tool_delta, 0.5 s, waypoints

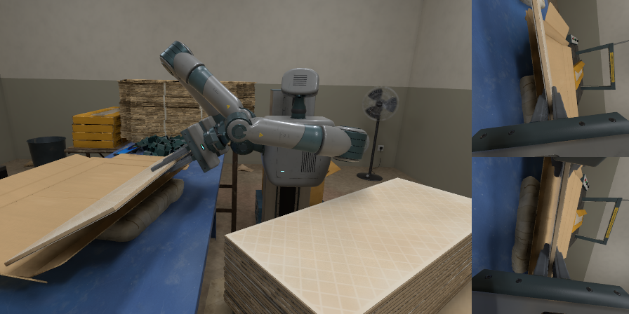R -191 254 928, -85 50 13, -50 -86 7, 9. L -215 253 756, -87 50 0, -50 -86 7, 9. Camera 465, 1 27 96, 100 -2 0

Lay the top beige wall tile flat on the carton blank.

R493503500492497501491 L490508506492498501491
